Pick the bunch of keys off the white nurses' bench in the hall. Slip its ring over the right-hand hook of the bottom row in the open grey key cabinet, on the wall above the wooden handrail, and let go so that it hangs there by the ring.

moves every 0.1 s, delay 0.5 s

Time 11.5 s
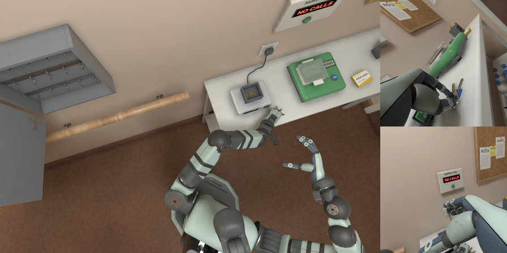C578 R581702269425544549548485587080t513490603i518589604m503590605r489590602e634723178 L604814326529589535444545431002t513471604i513450606m505463562r492466555e521739285

L480499480e490494501
L488499478
L498500481
L506500485
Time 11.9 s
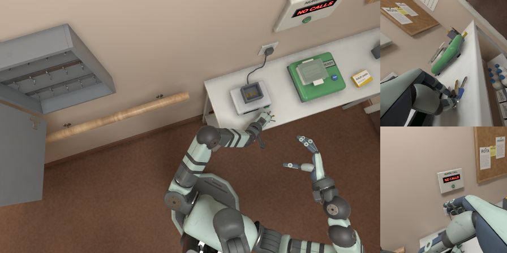C578 R581702269425544549548485587080t513490603i518589604m503590605r489590602e634723178 L593814322531589534440546434002t513471604i513450606m505463562r492466555e513734286

L508500490
L508499495
hold
L500499499
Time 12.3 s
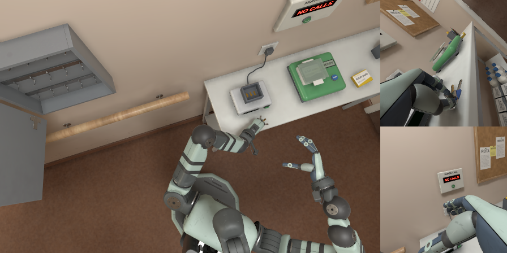C578 R581702269425544549548485587080t513490603i518589604m503590605r489590602e634723178 L586814313531589534440546434002t513471604i513450606m505463562r492466555e510730286

hold
hold
L502499500
L505499501
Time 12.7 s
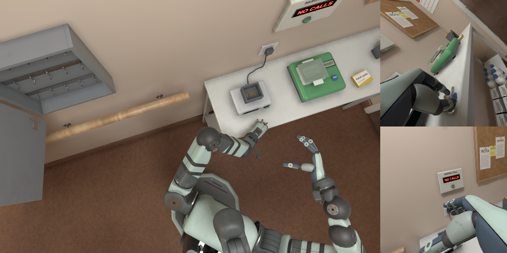C578 R582702269425544549548485587080t513490603i518589604m503590605r489590602e634723178 L589814310531589534440546434002t513471604i513450606m505463562r492466555e513731284

L509500501
L511500501
L513499503
L514499504
L515499504
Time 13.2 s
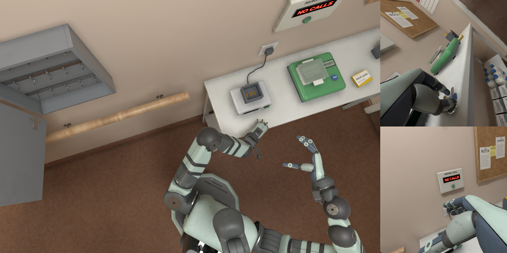C578 R581702269425544549548485587080t513490603i518589604m503590605r489590602e634723178 L590814311531589534440546434002t513471604i513450606m505463562r492466555e514731284

L515499505
L515500505
L515500505
L514499506
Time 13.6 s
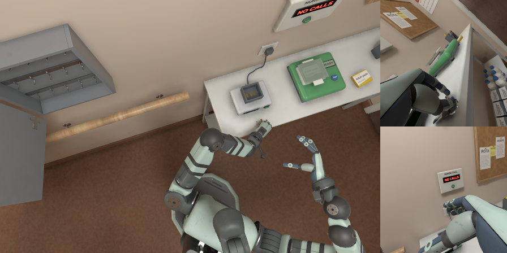C578 R581702269425544549548485587080t513490603i518589604m503590605r489590602e634723178 L596814312530589534440545434002t513471604i513450606m505463562r492466555e518733283

L513499507
L511499506
L508499504
L505499503
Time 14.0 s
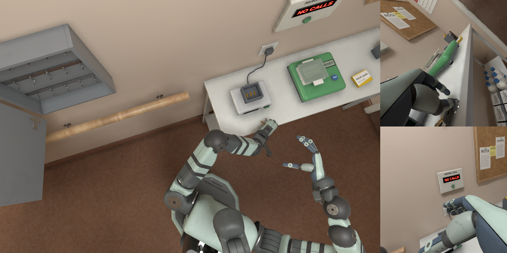C578 R581702269425544549548485587080t513490603i518589604m503590605r489590602e634723178 L602814314531589534440545434002t512471604i513450606m505463562r492466555e521735282

L502499502
L500496501
L498493499
L497491496501498499500
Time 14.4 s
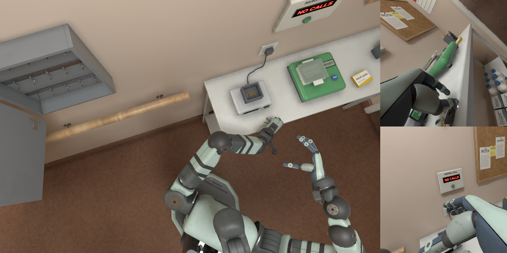C578 R581702270425544549548485587080t513490603i518589604m503590605r489590602e634723178 L609814317530589534440545434002t512471604i513450606m505463562r492466555e525739281

L496491492503496498500
L496492488505495496500
L495494486506493495500
L496497488505493496500
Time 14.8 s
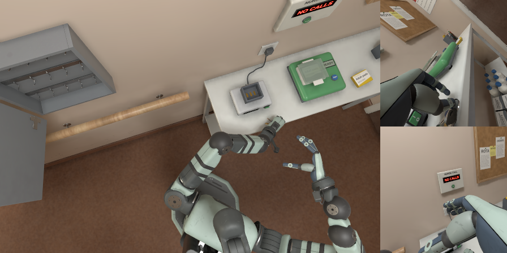C578 R581702269425544549548485587080t513490603i518589604m503590605r489590602e634723178 L611814318531589534440545434002t512471604i513450606m505463562r492466555e525739281

L497498490504495496500
L498498494
L498499498501499499500
hold
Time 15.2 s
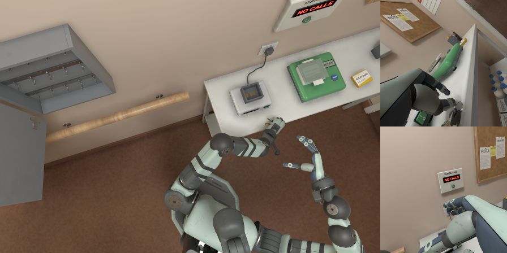C578 R581702269425544549548485587080t513490603i518589604m503590605r489590602e634723178 L610810315532587539445550433002t512471604i513450606m505463562r492466555e527737279

hold
L499500503499502502500
L500500507497504503500
L500499511496505503500
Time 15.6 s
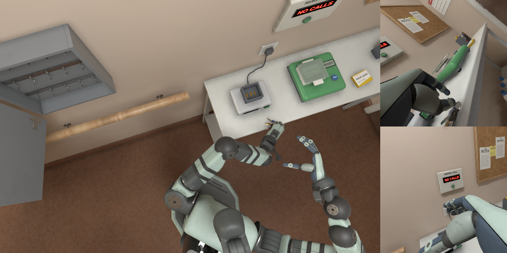C578 R582702269425544549548485587080t513490603i518589604m503590605r489590602e634723178 L609809311533582546453557432002t512471604i513450606m505463562r492466555e531739277

L501500512495506504500
L501502512495506504500
L501504510496506504500
L500506506497504502500
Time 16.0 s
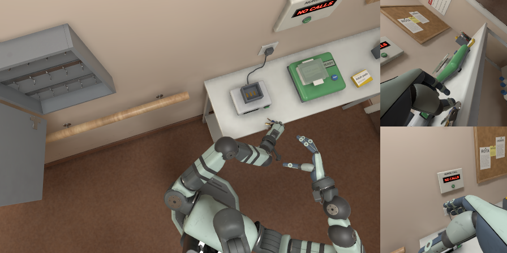C578 R581702269425544549548485587080t513490603i518589604m503590605r489590602e634723178 L609809311533583546452556433002t512471604i513450606m505463562r492466555e530739277

L499508502
L498507500
L499504499
L501502499
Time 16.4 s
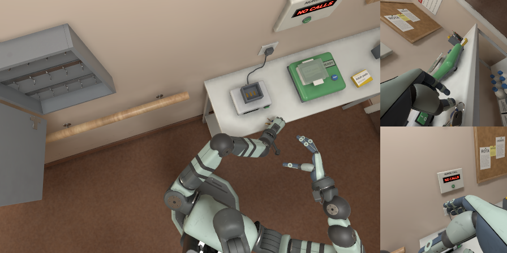C578 R581702270425544549548485587080t513490603i518589604m503590605r489590602e634723178 L610810316531588537443548434002t512471604i513450606m505463562r492466555e526737280

L503500500
L505499500
L506499500
L506499500
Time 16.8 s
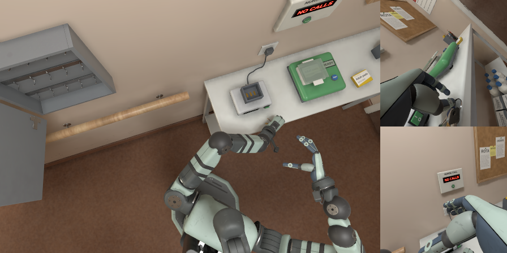C578 R581702269425544549548485587080t513490603i518589604m503590605r489590602e634723178 L610813318530589534440545434002t512471604i513450606m505463562r492466555e525738281

L506499499
L505499500
L503499500
L501499500
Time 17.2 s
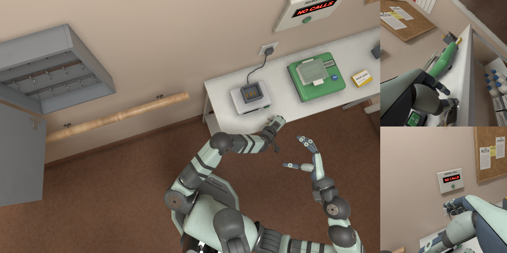C578 R581702269425544549548485587080t513490603i518589604m503590605r489590602e634723178 L612814318531589534440545434002t512471604i513450606m505463562r492466555e527740281

hold
hold
L500499499
L502499499
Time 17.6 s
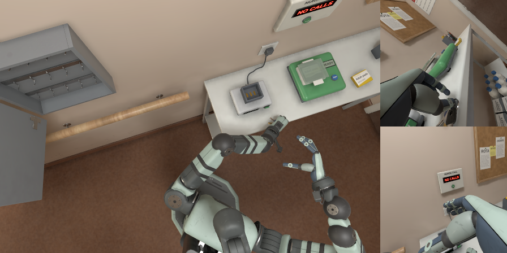C578 R581702269425544549548485587080t513490603i518589604m503590605r489590602e634723178 L615814318530589534440545434002t512471604i513450606m505463562r492466555e528741280

L503499499
L502499499
L500496499
L498492499
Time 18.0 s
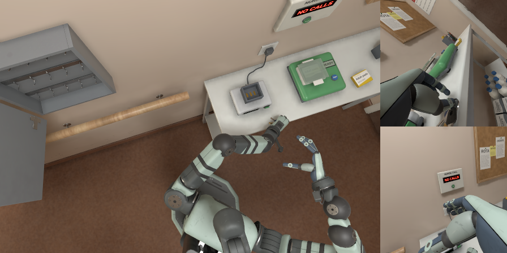C578 R581702269425544549548485587080t513490603i518589604m503590605r489590602e634723178 L616814318531589534440546434002t512471604i513450606m505463562r492466555e529741280

L495490497502499499500
L493491493503498498500e497496500
L492492489505497496500
L491495487506496495500
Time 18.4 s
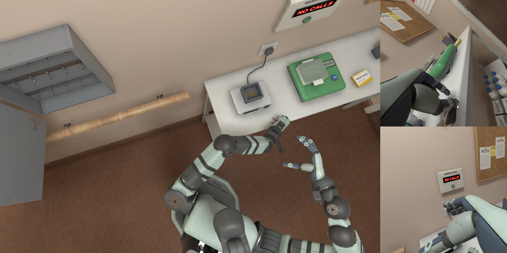C578 R581702269425544549548485587080t513490603i518589604m503590605r489590602e634723178 L617814318530589534440545434002t512471604i513450606m505463562r492466555e530742279

L492497488505496496500
L494497491504497496500
L496498495
hold
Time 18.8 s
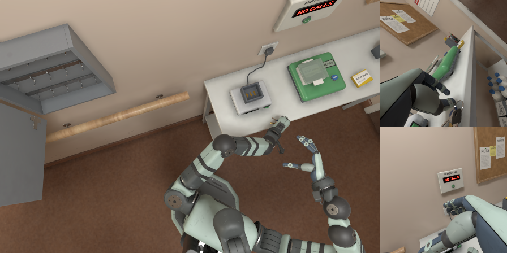C578 R581702269425544549548485587080t513490603i518589604m503590605r489590602e634723178 L615810316533586538443550435002t512471604i513450606m505463562r492466555e529739279

hold
hold
L498501498503500498500t500501500i499499500
L496503497506500495500t500505500i499495500
